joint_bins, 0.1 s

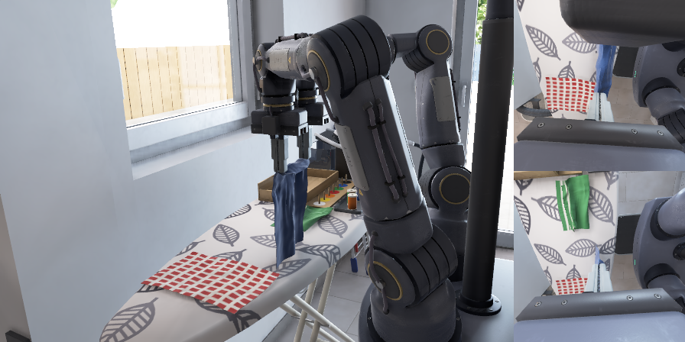R joints -25 14 16 91 -19 90 -47, 363 -70 1155, 0 0 -100, -100 -1 0, 2. L joints -28 15 14 90 -19 89 -46, 363 57 1155, 0 0 -100, -100 0 0, 1. Torso joints 511. Base. Camera -66 877 1399, 49 -83 -26, -86 -50 -5

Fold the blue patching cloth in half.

129 128 128 129 127 125 127 0 129 129 128 128 127 127 127 0 128 128 128 128
